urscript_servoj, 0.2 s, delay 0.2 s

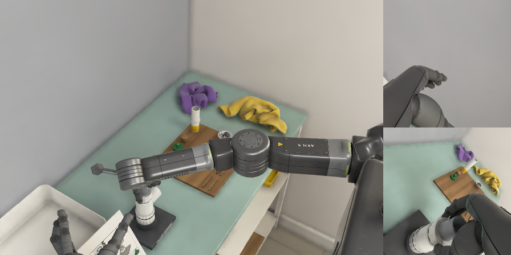R joints 85 -12 -93 27 56 -101 114, 612 -54 165, -1 0 -100, 24 -97 0, 43, tips 15 17 124, 23 75 125, 7 75 125, -10 43 56, -22 42 51. L joints 30 38 16 120 69 -54 88, 484 280 520, 42 -89 17, -90 -43 -1, 96, tips 15 12 123, 21 -106 124, 4 -106 125, -13 -107 122, -28 -104 102. Torso joints 360. Base. Camera 139 614 1142, 32 -68 -66, -90 -44 2
servoj([1.4829, -0.2120, -1.6239, 0.4752, 0.9778, -1.7556, 1.9873]) # right
rq_move(142) # right
set_thumb([0.015, 0.017, 0.124]) # right
set_index([0.023, 0.075, 0.125]) # right
set_middle([0.007, 0.075, 0.125]) # right
set_ring([-0.010, 0.043, 0.056]) # right
set_little([-0.022, 0.042, 0.051]) # right
servoj([0.5304, 0.6648, 0.2734, 2.0933, 1.1974, -0.9479, 1.5413]) # left
rq_move(0) # left
set_thumb([0.015, 0.012, 0.123]) # left
set_index([0.021, -0.106, 0.124]) # left
set_middle([0.004, -0.106, 0.125]) # left
set_ring([-0.013, -0.107, 0.122]) # left
set_little([-0.028, -0.104, 0.102]) # left
set_torso([0.360])
set_base([0.000, 0.000, 0.0000])

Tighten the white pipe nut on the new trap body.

servoj([1.4833, -0.2163, -1.6182, 0.4642, 0.9793, -1.7582, 1.9981]) # right
rq_move(182) # right
set_thumb([0.018, 0.043, 0.118]) # right
set_index([0.022, 0.062, 0.123]) # right
set_middle([0.007, 0.062, 0.121]) # right
set_ring([-0.010, 0.042, 0.056]) # right
set_little([-0.021, 0.042, 0.051]) # right
